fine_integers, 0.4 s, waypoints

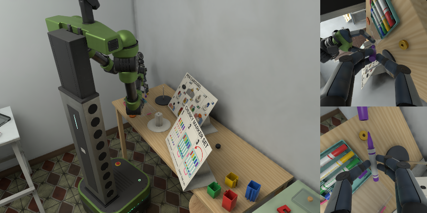R 487 97 83, 53 -4 -84, 58 -70 41, 10, tips 0 -14 145, 12 12 146, -12 14 146. L 561 188 111, -63 -71 -33, 50 -5 -86, 4, tips 0 12 144, 12 -9 146, -12 -9 146. Base. Camera -747 -1263 1169, 60 58 -56, 68 -73 -3
48672,9740,8260,25874,10582,7247,1034,0,-1443,14486,1152,1244,14627,-1151,1359,14581,56134,18764,11119,-13148,-20392,17060,375,0,1222,14419,1152,-870,14606,-1151,-857,14606,0,0,0

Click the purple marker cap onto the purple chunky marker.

48666,9926,8193,25817,10683,7229,0,0,-242,14035,1151,253,14233,-1151,487,14225,56402,17982,10881,-13134,-20235,17352,0,0,222,14018,1151,13,14212,-1151,20,14224,3,40,-1
